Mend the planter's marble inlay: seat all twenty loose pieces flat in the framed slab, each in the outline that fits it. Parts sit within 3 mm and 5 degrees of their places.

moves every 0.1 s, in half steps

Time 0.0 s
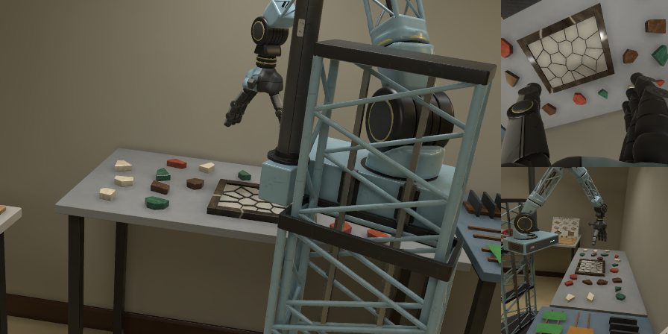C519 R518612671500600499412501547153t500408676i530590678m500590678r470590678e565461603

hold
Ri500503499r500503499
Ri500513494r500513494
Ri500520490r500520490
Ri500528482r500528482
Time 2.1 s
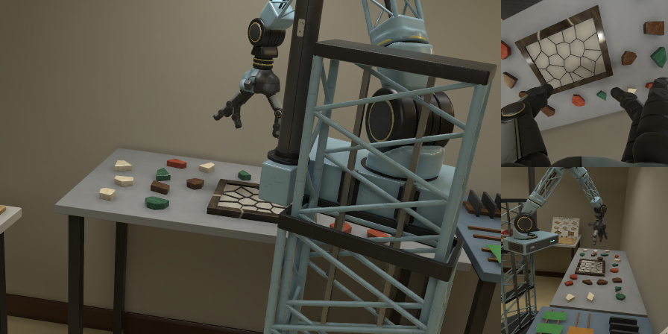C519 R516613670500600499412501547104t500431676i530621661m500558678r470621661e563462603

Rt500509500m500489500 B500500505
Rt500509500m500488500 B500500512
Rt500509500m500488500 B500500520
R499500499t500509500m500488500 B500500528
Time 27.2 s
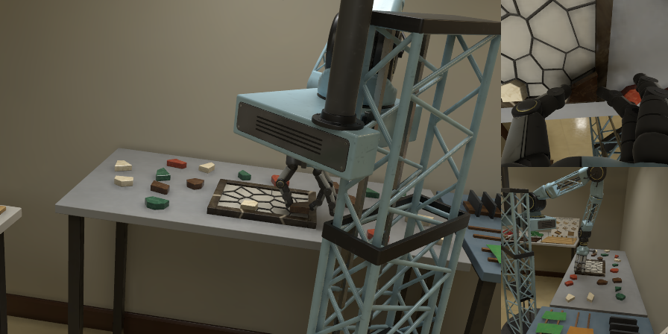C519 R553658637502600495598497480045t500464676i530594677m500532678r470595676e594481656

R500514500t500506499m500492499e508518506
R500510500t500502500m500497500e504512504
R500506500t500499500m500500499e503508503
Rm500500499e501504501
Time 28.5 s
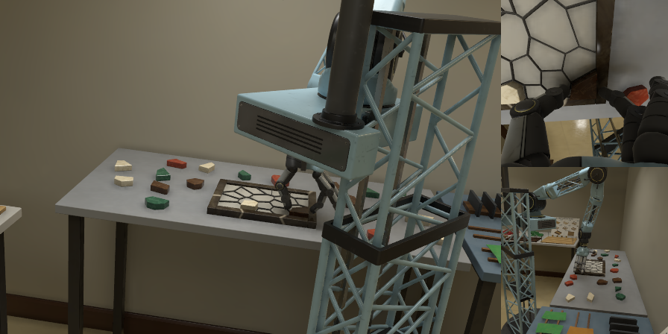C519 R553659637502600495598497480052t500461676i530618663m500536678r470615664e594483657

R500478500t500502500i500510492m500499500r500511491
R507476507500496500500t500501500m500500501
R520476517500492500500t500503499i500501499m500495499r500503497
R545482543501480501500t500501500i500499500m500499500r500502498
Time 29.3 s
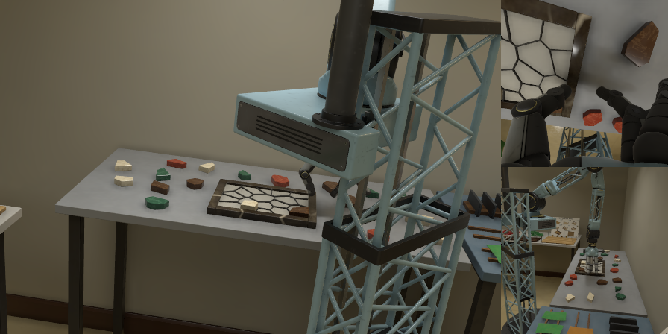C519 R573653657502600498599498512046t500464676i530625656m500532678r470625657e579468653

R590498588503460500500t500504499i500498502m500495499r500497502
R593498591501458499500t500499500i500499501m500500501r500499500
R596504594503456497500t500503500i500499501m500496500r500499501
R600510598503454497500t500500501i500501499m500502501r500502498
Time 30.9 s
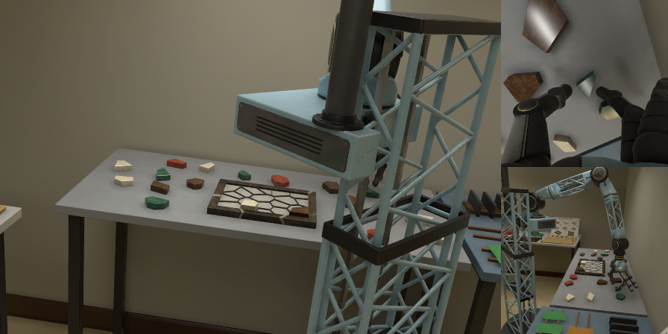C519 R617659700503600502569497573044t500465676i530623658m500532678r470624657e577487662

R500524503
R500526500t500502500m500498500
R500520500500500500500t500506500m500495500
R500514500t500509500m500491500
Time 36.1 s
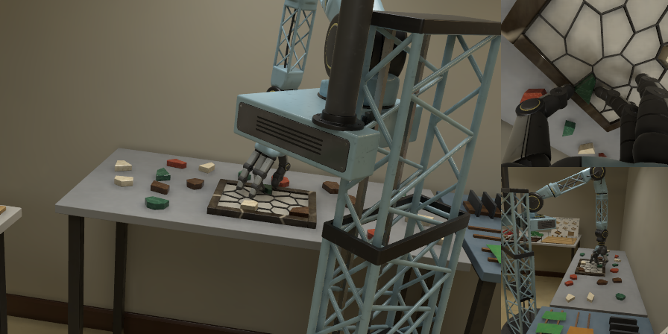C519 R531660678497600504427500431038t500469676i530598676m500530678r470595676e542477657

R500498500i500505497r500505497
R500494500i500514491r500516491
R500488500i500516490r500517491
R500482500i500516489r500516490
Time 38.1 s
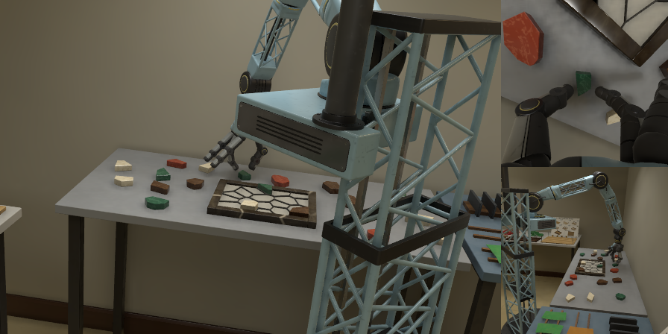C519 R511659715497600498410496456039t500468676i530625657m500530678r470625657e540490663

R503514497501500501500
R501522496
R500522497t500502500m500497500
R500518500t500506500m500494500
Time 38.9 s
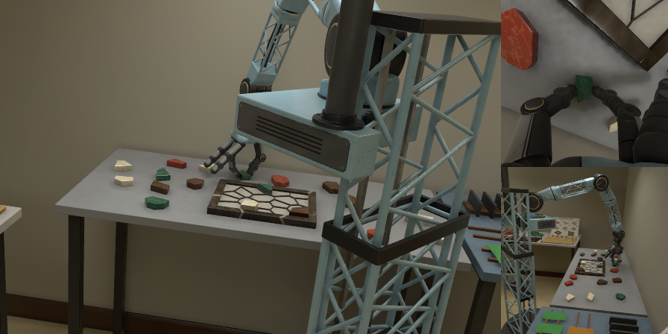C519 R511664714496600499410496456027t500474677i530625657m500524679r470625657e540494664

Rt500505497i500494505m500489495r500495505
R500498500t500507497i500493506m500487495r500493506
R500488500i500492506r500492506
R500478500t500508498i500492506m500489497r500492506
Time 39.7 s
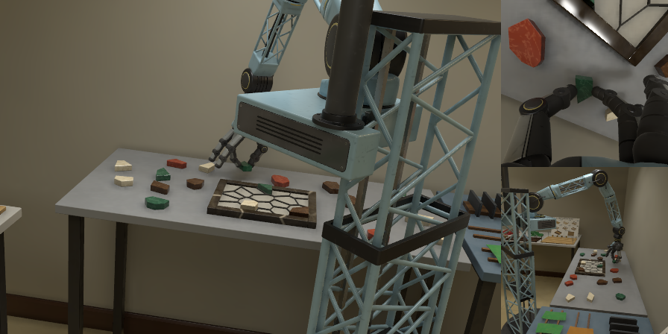C519 R512656713496600499409496458025t500475676i530608669m500523678r470608670e541487662

R513470445500544500500i500492505r500492505
R520480415499568501500i500492504r500492505
R525490391497588500500
R527496383497598500500
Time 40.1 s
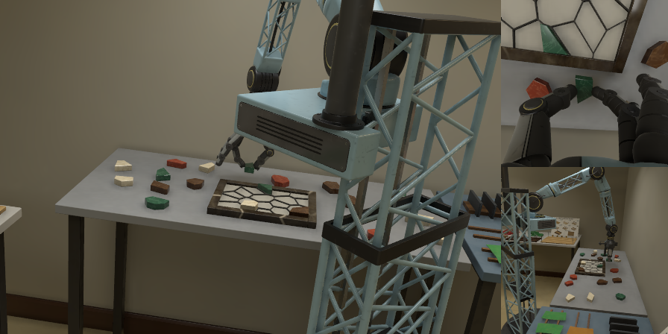C519 R516652695496600501401496511025t500475676i530598675m500523678r470599675e536476655

R527500377499600499500i500496502r500499500
R529500376499600499500
R530502377499600499500
R530504377499602501500r500498500
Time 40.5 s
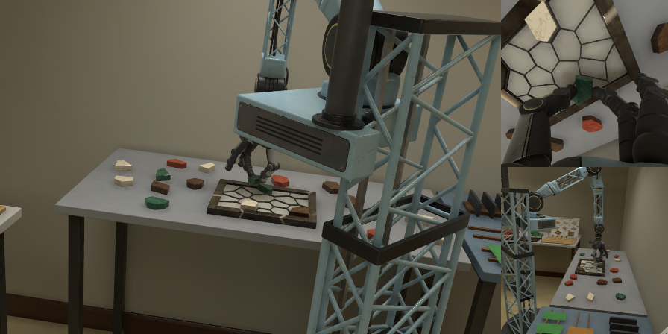C519 R522652669498600503434496575025t500475676i530595676m500523678r470598675e529469649

R529506379499602501500
R529508379497598500500r500497501e544502513
R527510386497592500500e564514524
R524508400499582499500e575524530
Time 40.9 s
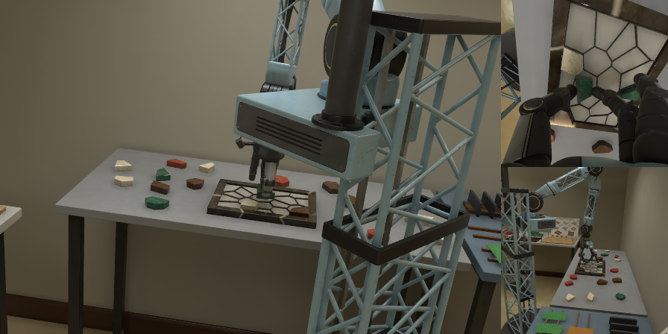C519 R528653645500600504498496600025t500475676i530595676m500523678r470595676e538469652

R516506431499556499500e561522524
R509504460497530500500e537516514
R501502484499512501500e514508506
Re504502501
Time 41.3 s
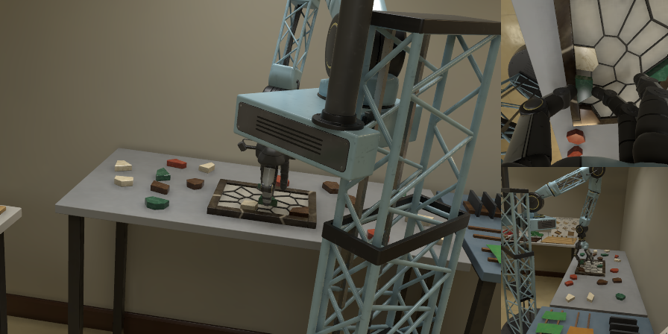C519 R529654637502600503520497598025t500475676i530595677m500523678r470595676e547472655

hold
hold
hold
R499506504494498503500
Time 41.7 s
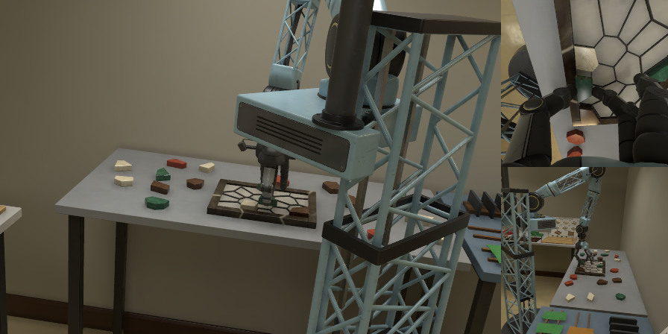C519 R529654637501600503519497598025t500475676i530595677m500523678r470595676e547472655

R499512507490498504500
R497518506
R499520501497500503500
R501520499
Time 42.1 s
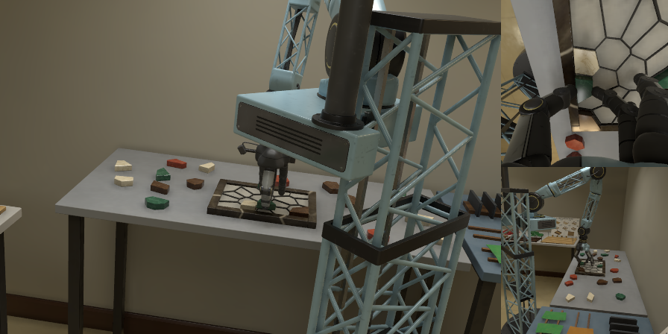C519 R529658638499600498519502598025t500475676i530595677m500523678r470595676e547475657

R501516501t500505498m500491497
R499510501t500502499m500497499
R499506499t500499500m500501500
hold
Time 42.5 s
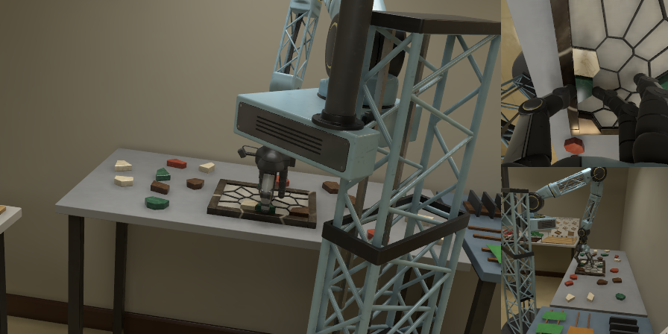C519 R529660638499600498518502598028t500473676i530595677m500524678r470595676e549478659

R500502500t500499500m500501500
Rt500499500
Rt500498500m500502500
hold
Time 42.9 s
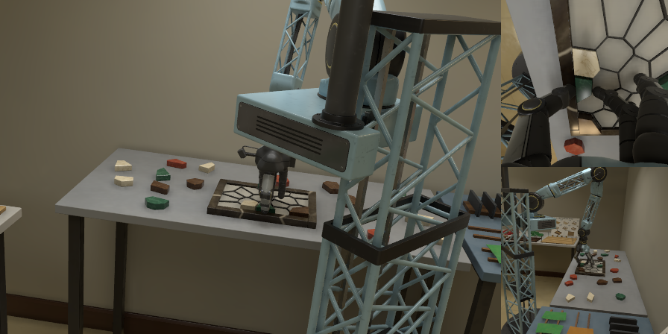C519 R529660638499600498518502598031t500472676i530595677m500526678r470595676e549478659

Rm500501500
Ri500502499r500502499
R500494500i500516491r500515492
R500488500i500519489r500517491
R500480500i500519488r500517490
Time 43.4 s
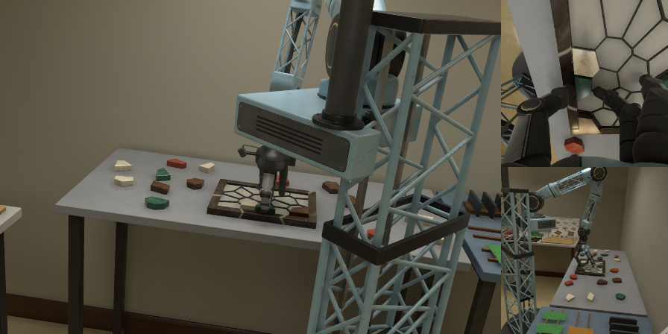C519 R529659638499600498518502598032t500471676i530607670m500526678r470606671e549477658

R499478499t500499500i500515489m500502500r500515490
R490476501500496500500t500495500i500512491m500505500r500513490
R476476507500488500500t500492500m500509500r500510492
R448482515500476500500t500489500m500511500
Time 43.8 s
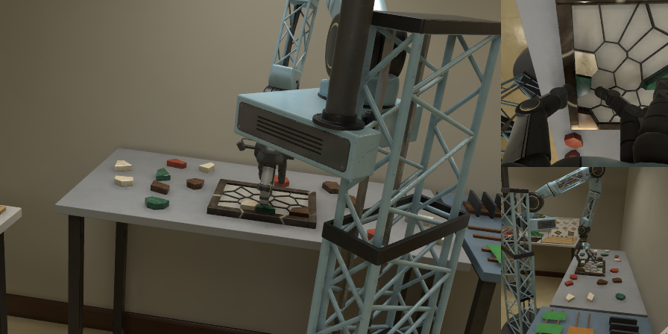C519 R526654639498600498515502599040t500468676i530623658m500531678r470622659e544471654

R424490525503464500500t500488500i500501499m500512500
R409496528503458500500t500490500m500509500
R408496529501456501500
R408498529501456501500i500502498
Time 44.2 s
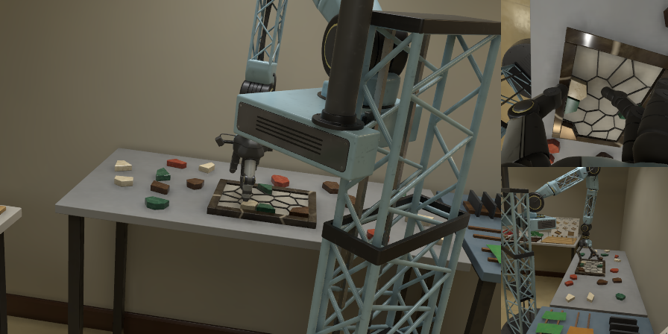C519 R509653644498600499487501599063t500456676i530623659m500542678r470624657e521468646

R405498529503454500500
R401500531503452500500
R394498532504450501500
R384500536503446503500
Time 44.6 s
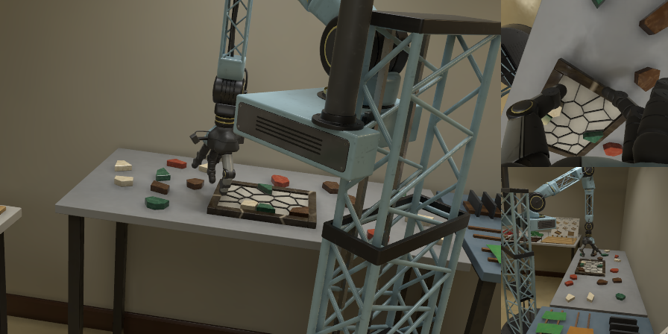C519 R489653651498600500454499589065t500455676i530623659m500543678r470624657e500469635

R374500540503440503500
R368500543503438500500e428526459
R367500542504438501500i500503497e438530466
R368502543504438501500e446538474
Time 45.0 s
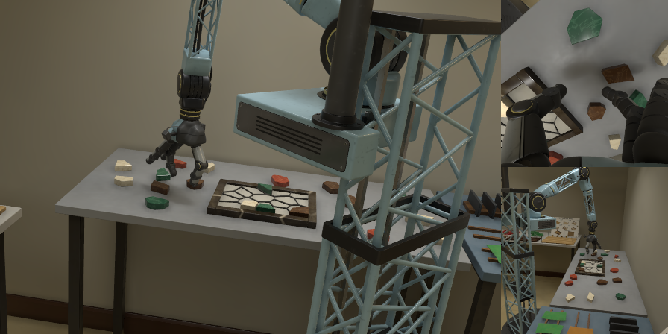C519 R462653659497600500420498560065t500455676i530623659m500543678r470624657e484474626

R368508540504436501500
R367514542504436501500
R368518540504438501500
R380520538501444501500
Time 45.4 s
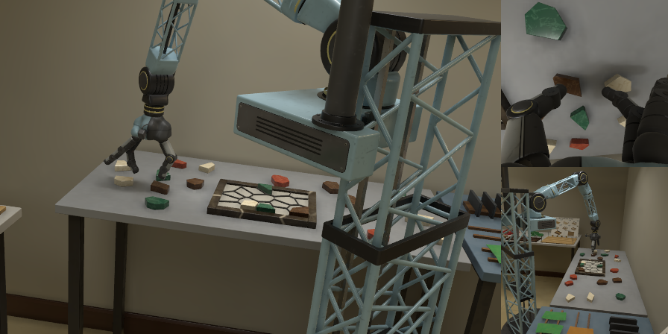C519 R434656668497600500402497517065t500455676i530622659m500543678r470624657e475486624

R397520532501452501500
R431516524503466503500
R462510513503482503500
R487504504501494501500
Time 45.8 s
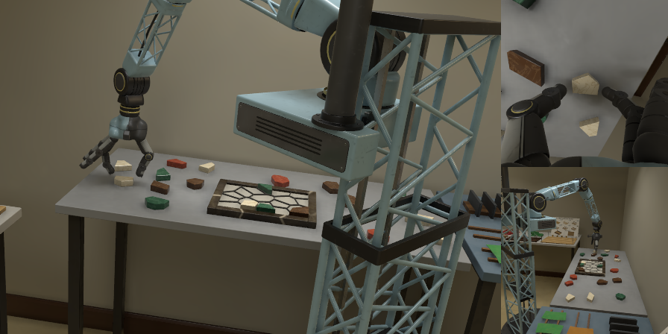C519 R418659673497600500400497491065t500455676i530622659m500543678r470624657e471497626

hold
hold
R501498501
hold
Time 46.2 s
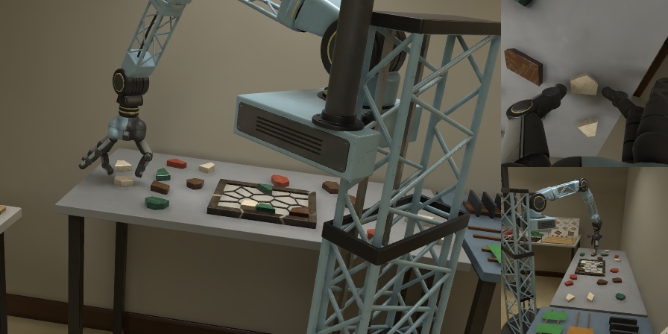C519 R418659673497600500400497491065t500455676i530622659m500543678r470624657e471497626

hold
hold
hold
R499506501
R499516501
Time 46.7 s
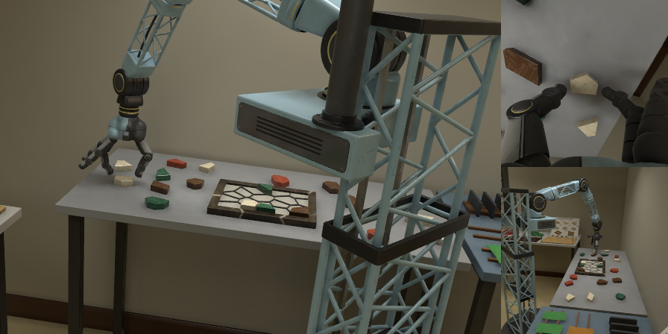C519 R418659673497600500400497491065t500455676i530622659m500543678r470624657e471497626

R499522501
R500522500t500502500i500502498m500498500
R501518499t500505500m500495500
R500514500t500509500m500491500
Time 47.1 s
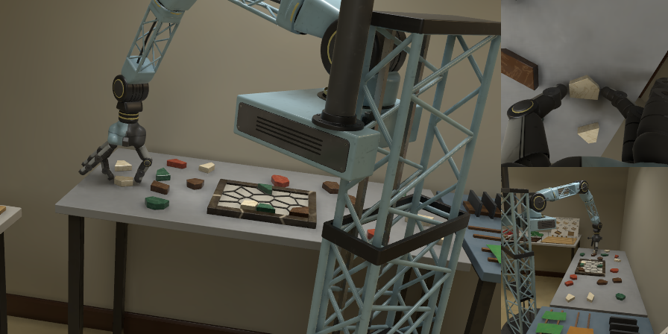C519 R418664673497600500400497491062t500456676i530622660m500541678r470624657e470501627

Rt500511500i500503497m500489500
Rt500504500m500498500
Rt500502499i500502498m500495498r500499501
Rt500505498i500499501m500490497r500495505
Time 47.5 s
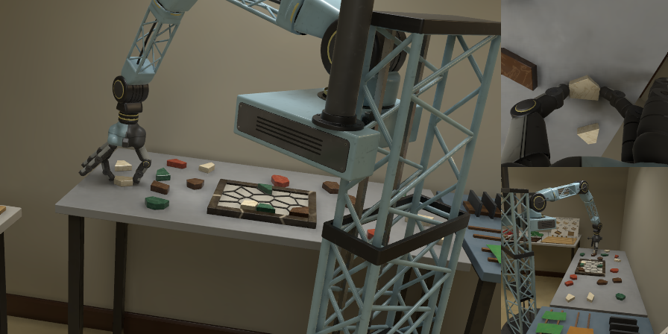C519 R418665674497600500400497491054t500460676i530620661m500538678r470624658e470502627

Rt500507498i500495504m500487497r500493506
Ri500492506r500491507
R501494499t500508499i500492506m500487498r500491507
R500484500i500492506r500494505
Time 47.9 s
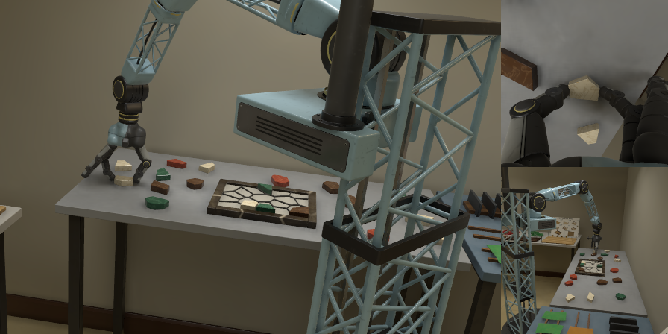C519 R418664674497600500400497491053t500461676i530613667m500536678r470611669e470502627

R500472500i500492505r500497502
R500462500
R507456499t500508498i500498501r500498501
R517456497500502500500i500496502r500497502
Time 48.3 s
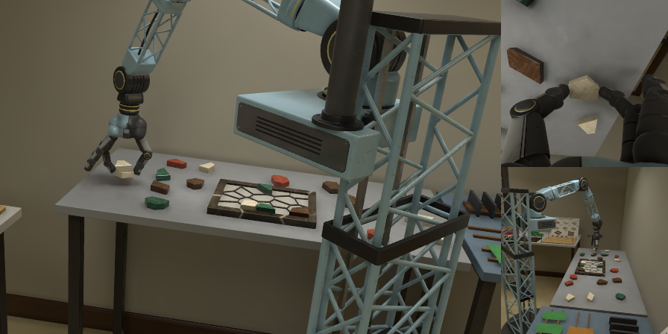C519 R418656674496600500400496491053t500461676i530606671m500536678r470608670e471496626

R547462493500506500500i500495503r500496502
R585476486500512500500e531442503
R617486482499518501500i500496502m500487497r500497501e542440512
R637494479497520500500r500496502e554444520
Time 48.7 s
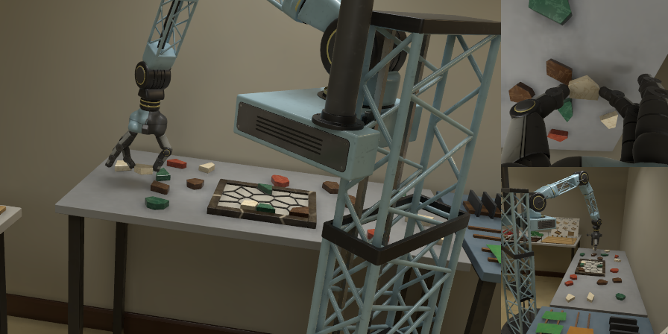C519 R437652670495600500400495501053t500461676i530600674m500537678r470603672e478484626

R646498479499520499500r500495503e561450527
R647500478499520499500i500498501r500494503e564456530
R647498478499520499500e571460534
R649500477499522499500e573468537
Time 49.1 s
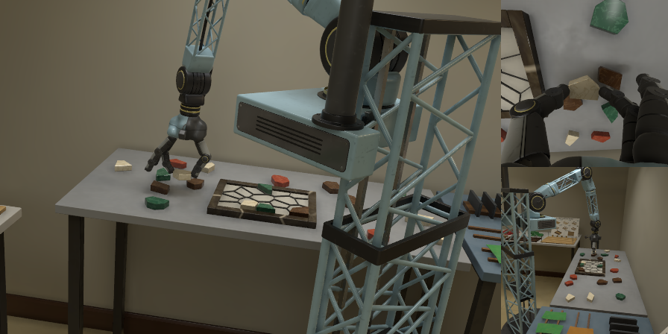C519 R464652666496600501401496513053t500461676i530599675m500537678r470598675e492474633

R647500478499522499500i500498500r500498501
R646500477499520499500
R646500477499520499500i500498500r500498500
R647502475499520499500i500498501
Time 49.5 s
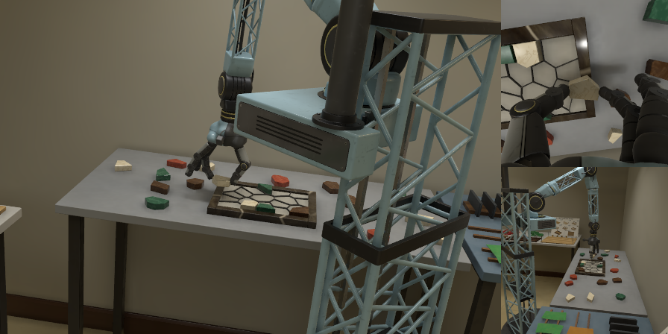C519 R498652661496600501405496530053t500461676i530596675m500537678r470595676e510469641

R647504478499522499500
R643506479499520499500
R637508479499520499500
R629508479500518500500
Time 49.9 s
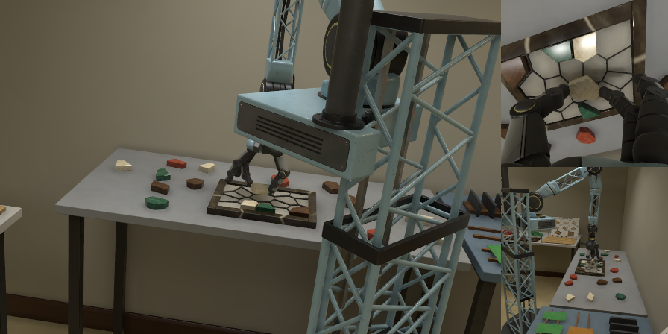C519 R527653656496600501410496544053t500461676i530595676m500537678r470595676e533468650

R605506483500514500500
R568504489499510499500
R531504494
hold
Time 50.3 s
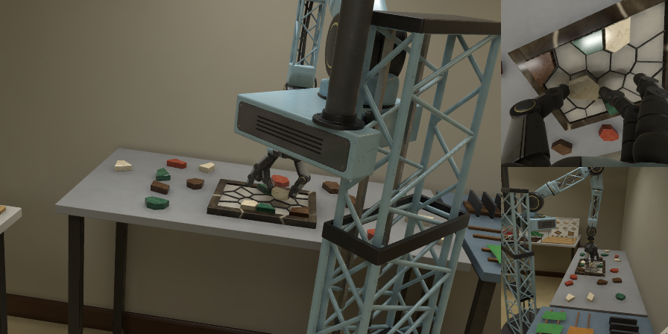C519 R540654654496600501413496549053t500461676i530594676m500537678r470595676e547469654

hold
R500498500
R500498500
R500502500
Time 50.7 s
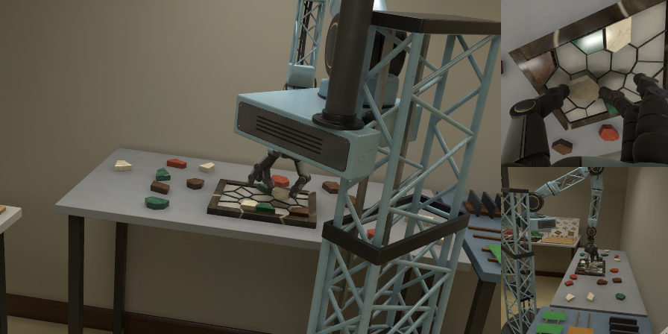C519 R540654654497600501413497549053t500461676i530594676m500537678r470595676e547469654

R500508500501502499500
R499514499
R497520500
R499522499501500501500
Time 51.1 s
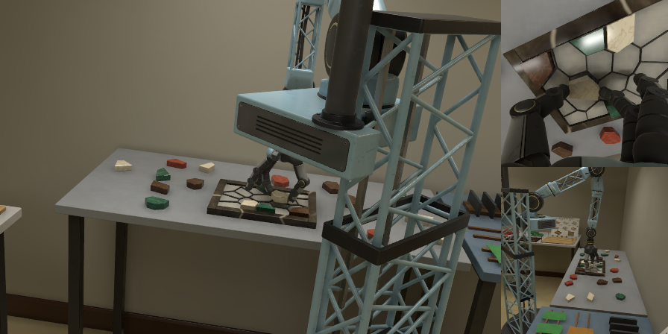C519 R540658654497600502413497550053t500461676i530594676m500537678r470595676e545472655

R500518500
R501514499t500504499m500493498
R500510500t500501500m500499500
Rt500499500m500501500
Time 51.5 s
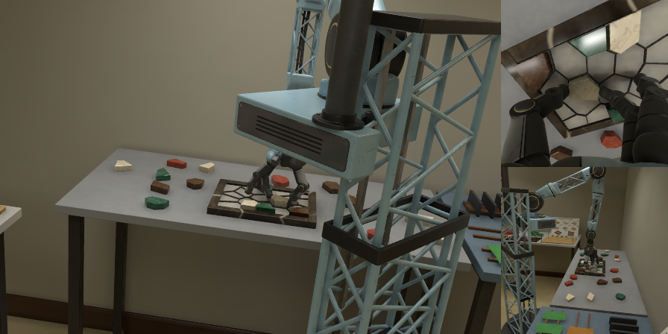C519 R540661654497600502413496550054t500460676i530594676m500538678r470595676e546475657

R500502500
Rt500499500m500501500
Rt500499500
Rt500497500i500502499m500503500r500502499
Rt500497500
Rt500498500i500505497m500502500r500505498
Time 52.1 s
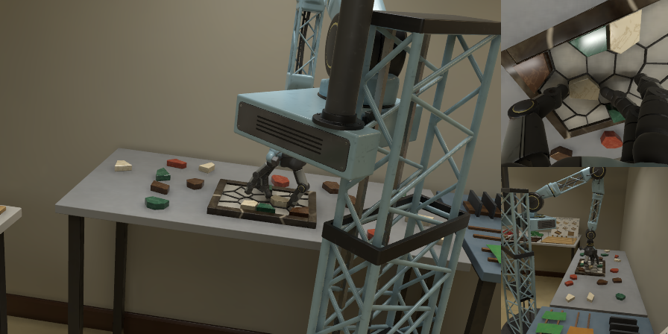C519 R540661654497600502413496550060t500457676i530596676m500541678r470596675e546476657

Ri500515492r500514493
Ri500520488r500517490
Ri500519488r500516490
R500500497i500514490r500514490
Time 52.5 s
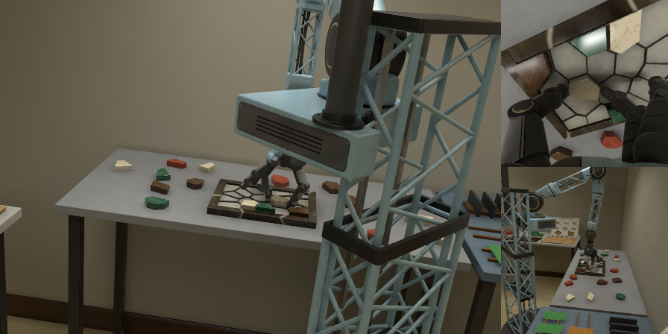C519 R540661654497600502413496550061t500457676i530616664m500541678r470614665e546476657

Ri500510492r500510493
Rr500508494
R500500500i500504497r500505496
hold
R500496500
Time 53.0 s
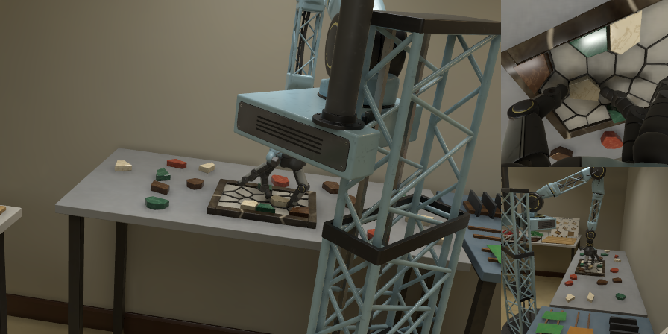C519 R540661654497600502413496550061t500457676i530625657m500541678r470624658e546476657

R500488500r500501499
R500480500
R501476499t500499500m500501500
R508476500t500497500m500503500
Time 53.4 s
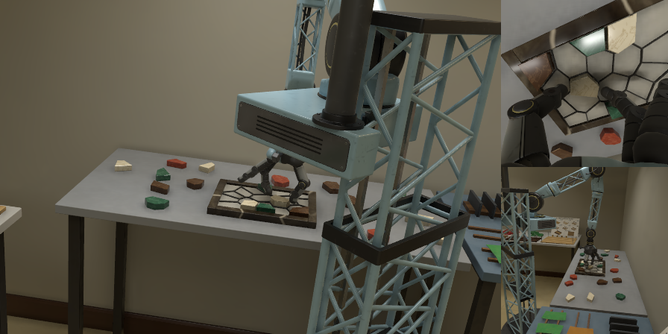C519 R540657654497600502413496550061t500457676i530625657m500541678r470624657e547472655

R521476502500502500500
R555480502500504500500
R589488499500508500500
R616494501500510500500
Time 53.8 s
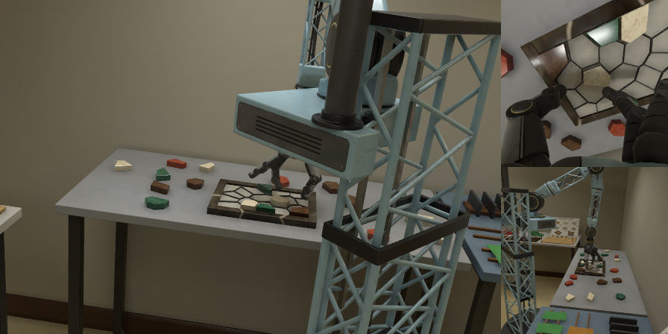C519 R547654654497600502414496551065t500455676i530625657m500543678r470625657e556468654

R627498501500510500500
R632500499500510500500
R633500498499510499500
R633500498499510499500
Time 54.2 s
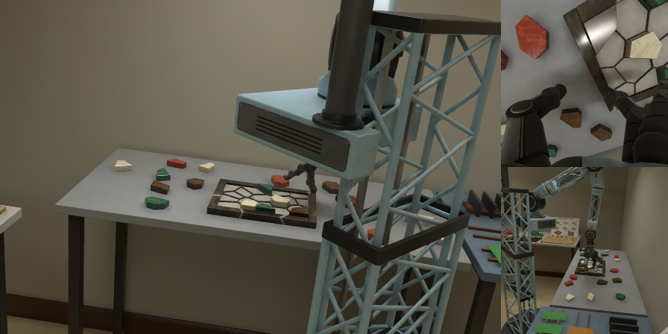C519 R577653654497600502419496558066t500455676i530625657m500543678r470625657e582468652

R632500499500510500500
R632500499500510500500
R633500498500510500500
R632502499500510500500
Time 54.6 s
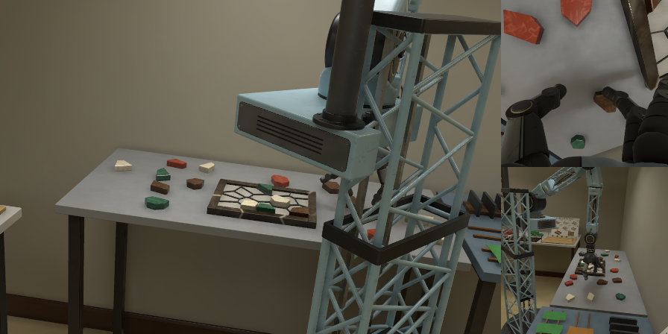C519 R604653653497600502423496564066t500455676i530625657m500543678r470625657e607468644

R632506499500512500500
R632512499499512499500
R629518499500510497500
R620520499501508499500
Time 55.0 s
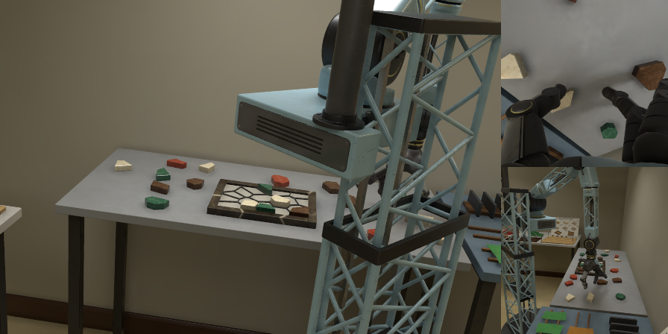C519 R632656653497600502428497570066t500455676i530625657m500543678r470625657e628472634

R609520499500508500500e569528462
R578516499500508500500
R544510502
R516504501
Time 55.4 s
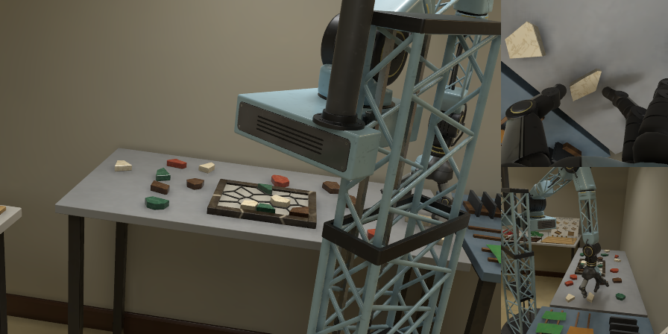C519 R649659653497600502432496573066t500455676i530625657m500543678r470625657e639477627

hold
hold
hold
hold
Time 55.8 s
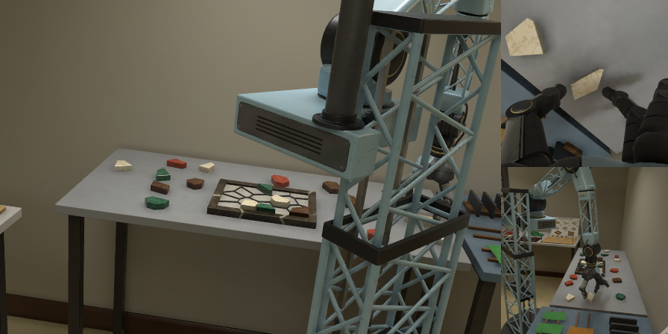C519 R649659653497600502432496573066t500455676i530625657m500543678r470625657e639477627

R499506499
R496514499
R496520499
R497520500501502499500t500502500m500498500
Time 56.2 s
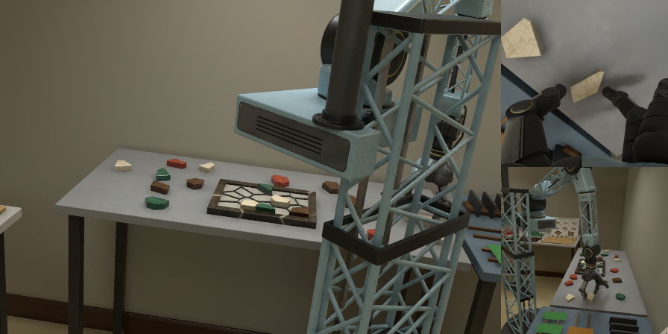C519 R649661653497600502432496573066t500455676i530625657m500543678r470625657e639479629

R500516500t500505500m500494500
R500512500t500509500m500491500
Rt500511500m500489500
Rt500504500m500498499
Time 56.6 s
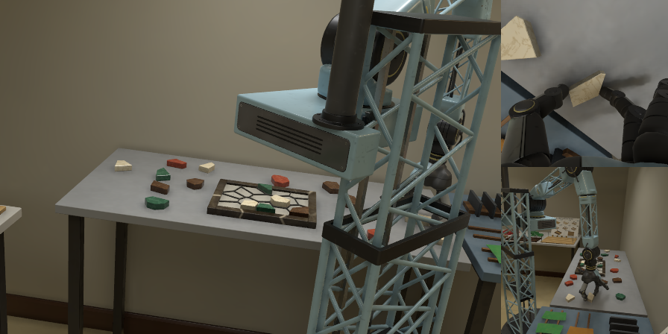C519 R649665653498600503432496573055t500460676i530625657m500538679r470625657e640482630

Ri500499501m500494498r500498502
Rt500504499i500495504m500489497r500493506
R500498500t500506498i500491507m500486497
R500490500r500492506
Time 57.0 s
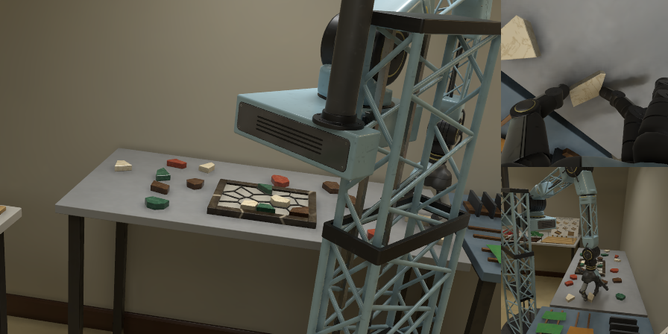C519 R649664653498600503432496573054t500460676i530620661m500537678r470620661e639482630

R499480499t500508498i500492506m500487497r500492506
R499468499i500492506r500492506
R497458500i500492505r500492505
R490454501i500492505r500492505
